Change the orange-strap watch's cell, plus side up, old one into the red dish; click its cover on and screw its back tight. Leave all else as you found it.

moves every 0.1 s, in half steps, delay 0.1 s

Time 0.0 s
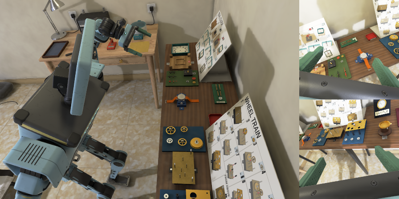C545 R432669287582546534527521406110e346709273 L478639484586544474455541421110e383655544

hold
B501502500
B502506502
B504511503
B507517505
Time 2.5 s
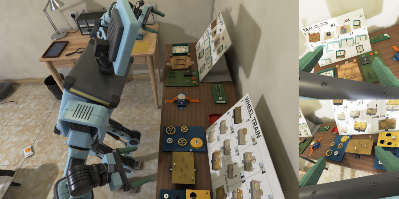C545 R473669337578546542536521409110e389709315 L500639538588544482463541417110e400655588

hold
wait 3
R503500501
R505500502
R509502505502500499500
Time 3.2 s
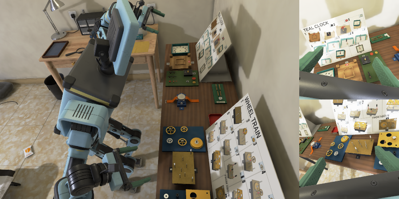C545 R474669338578546542536521409110e389709315 L500639538588544482463541417110e400655588

R512502508e513506499
R515502509503498501500e516506498
R517502510504498500500e517504500
R519502514504498499500e517506500
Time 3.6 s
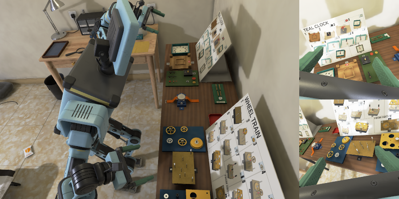C545 R476669339578546543537522410110e391710315 L500639538588544482463541417110e400655588

R522504517504498499500e522508500
R525502518504498500500e523504497
R528502521504496500500e525502497
R529502525504496499500e527504498
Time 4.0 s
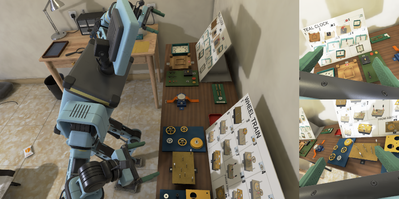C545 R481670343577544546539525411110e395711315 L500639538588544482463541417110e400655588

R531502529506496498500e528506500
R532500532506496500500e534504499
R535500533504496499500e536502498
R535500538504494499500e536500498
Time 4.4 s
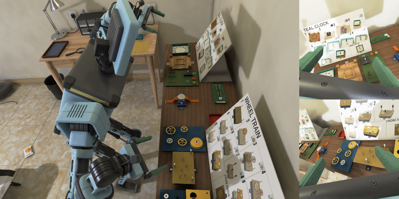C545 R488670349576542550542528413110e402711314 L500639538588544483463541417110e400655588

R534500540504494499500e539500500
R535498544504494499500e540498499
R534500547502494499500e540494499
R533498549502494499500e540492499
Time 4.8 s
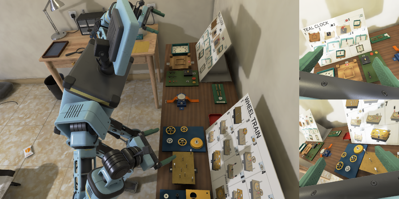C545 R496670359574540554546529416110e410711313 L500639538588544483463541417110e400655588

R531498555502494499500e543492500
R530498557502492499500e543490500
R528498558499492498500e543486500
R526500559499494498500e541484501
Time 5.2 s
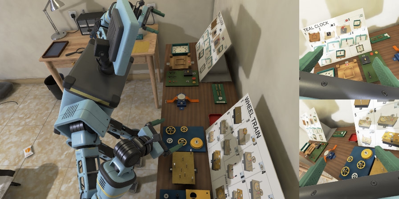C545 R503670370571540558550530419110e420708313 L500639538588544483463541417110e400655588

R524502559499494498500e539482501
R522502560497492499500e539480500
R518502560497492497500e539476501
R515504559495492498500e537474500
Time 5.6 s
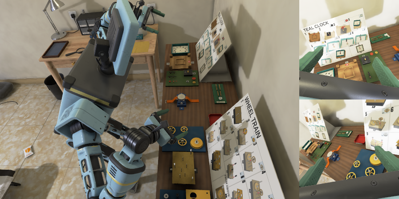C545 R509671383568540561554527421110e429704313 L500639538588544483463541417110e400654588

R512508558496492500500e535472501
R510508556495494498500e532470500
R509510555495494498500e530468501
R506512552493494499500e528466500
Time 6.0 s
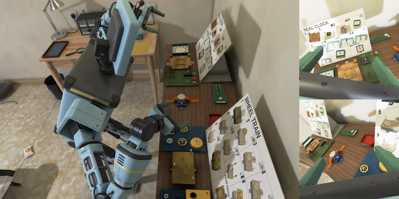C545 R511672396566542562559523422110e437698313 L500639538588544483463541417110e400655588

R503516546493494499500e524464501
R502518542493494499500e522466500
R502518538491496499500e525464503
R502520536491496499500e523462504
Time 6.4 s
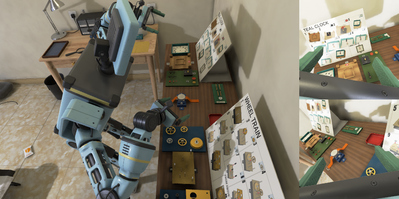C545 R513676406564545563562519424110e443690313 L500639538588544483463541417110e400655588

R500522532493496499500e515462500
R498522527493496499500e510464498
R498522522491496499500e511462500
R499522518491496499500e509464501
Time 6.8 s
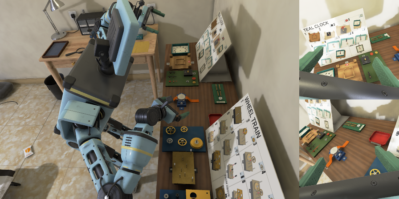C545 R513681412562548562564513424110e447682314 L500639538588544482463541417110e400655588

R500524515491498499500e509468501
R498524512491498499500e506468500
R497522510491498499500e507470501
R498522505493500499500e502472499
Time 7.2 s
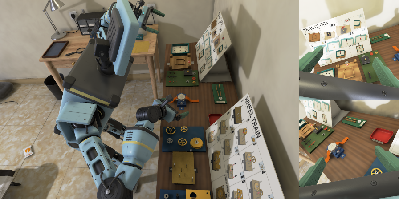C545 R513686415562552559566508425110e449675314 L500639538588544483463541417110e400655588

R499522503494500500500e499470498
R500518500494500500500e499472498
R499518498494500500500e500476500
R497518499494500500500e499478498
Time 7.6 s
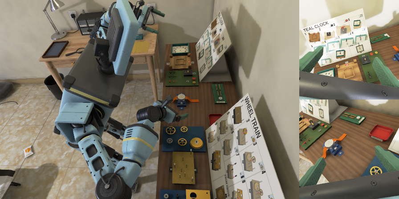C545 R513690416562554557566504425110e449668314 L500639538588544482463541417110e399654588

R499514498496500500500e501482502
R499512498496500500500e501484502
R499510496e499484503
R499508496497500499500e497484499
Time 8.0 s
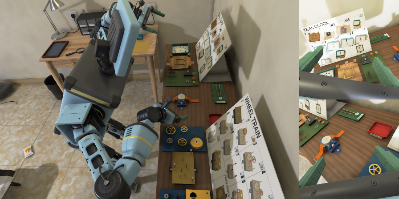C545 R512693415562556555566501425110e449665314 L500639538588544482463541417110e400655588

R500510496
R501508497498500501500
hold
R499502498498500501500
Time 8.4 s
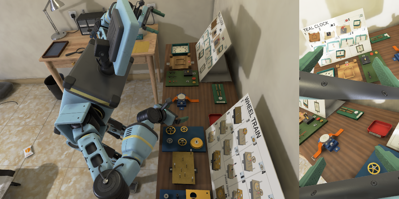C545 R512695415562557554566500425110e449663314 L500639538588544482463541417110e400655588

hold
hold
hold
R500500500500500500460 L502504495504506500460
R500500500500500500460 L506510489509516501460
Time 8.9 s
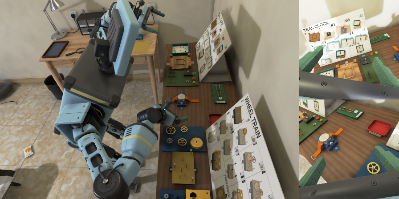C545 R512695414562557554566500425110e449663314 L500639538588544482463541417110e400655588

R500500500500500500460 L514518481517528500460
R501500502500500500460 L517526474525538498460
R500500500500500500464e501494502 L522536463533550497500
R500500500e500494500 L525542455541560494500
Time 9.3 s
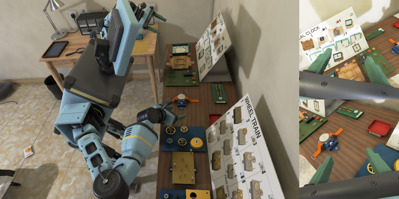C545 R512695414562557554566500425066e449663314 L503643534584546471448551431067e405658591

Re500498500 L525546449546564492500
L525548449549566489500
L522548448550566484500
L521550446549566482500
